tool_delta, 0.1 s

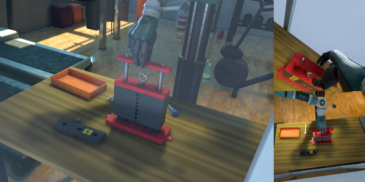R 48 313 763, 0 100 0, -44 0 -90, 46, tips 15 16 125, 24 77 125, 6 77 125, -10 40 66, -21 39 59. Base. Camera 1395, 4 49 87, 100 -7 0

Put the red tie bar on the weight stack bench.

R500500501500500500501t500500500m500501500r500500500l500500500
